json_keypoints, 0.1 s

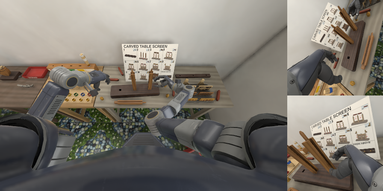R 522 -91 118, 6 88 -48, 100 -4 5, 34, tips 14 21 124, 24 71 125, 7 71 126, -10 42 57, -22 41 52. L 428 251 220, 11 17 -98, -81 59 2, 52, tips 15 -13 124, 24 -78 125, 6 -81 125, -10 -40 66, -21 -39 59. Base. Head 0 62. Camera 97 2 714, 47 0 -88, 0 -100 0
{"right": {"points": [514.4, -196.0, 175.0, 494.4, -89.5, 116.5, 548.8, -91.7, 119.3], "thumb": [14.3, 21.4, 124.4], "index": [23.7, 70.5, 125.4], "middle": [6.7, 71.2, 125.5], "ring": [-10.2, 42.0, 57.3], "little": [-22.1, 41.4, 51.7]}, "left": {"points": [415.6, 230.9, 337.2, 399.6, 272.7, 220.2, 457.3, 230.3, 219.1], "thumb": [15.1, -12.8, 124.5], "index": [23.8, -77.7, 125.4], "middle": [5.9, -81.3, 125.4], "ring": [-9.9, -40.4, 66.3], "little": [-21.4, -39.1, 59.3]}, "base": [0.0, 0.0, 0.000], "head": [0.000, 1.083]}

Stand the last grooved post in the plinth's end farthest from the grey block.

{"right": {"points": [512.5, -224.5, 198.3, 487.6, -121.5, 135.0, 545.6, -121.3, 139.2], "thumb": [15.3, 20.5, 124.4], "index": [23.7, 72.8, 125.4], "middle": [6.7, 73.7, 125.5], "ring": [-10.2, 41.2, 62.1], "little": [-21.6, 40.0, 56.3]}, "left": {"points": [410.4, 197.9, 301.9, 399.0, 243.9, 188.1, 448.4, 216.9, 186.2], "thumb": [15.1, -21.9, 124.5], "index": [23.8, -72.6, 125.4], "middle": [5.9, -73.0, 125.3], "ring": [-10.0, -40.4, 66.3], "little": [-21.2, -39.2, 59.3]}, "base": [-0.1, -0.1, 0.000]}
